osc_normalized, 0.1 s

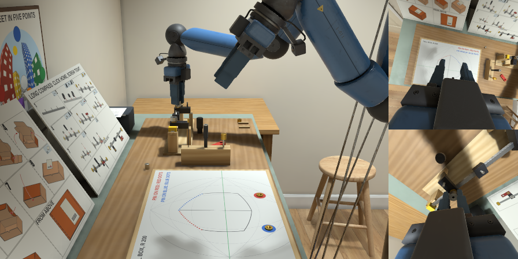R 592 -319 124, 1 0 -100, 50 87 0, 21. L 458 257 320, 59 0 -81, 0 -100 0, 40. Base. Camera 491 1032 475, 3 -95 -32, -100 -3 -1

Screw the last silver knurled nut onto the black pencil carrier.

[0.000, 0.000, -0.014, 0.000, 0.000, 0.000, 1.00, 0.000, 0.000, 0.000, 0.000, 0.000, 0.000, 0.16, 0.000, 0.000, 0.000]
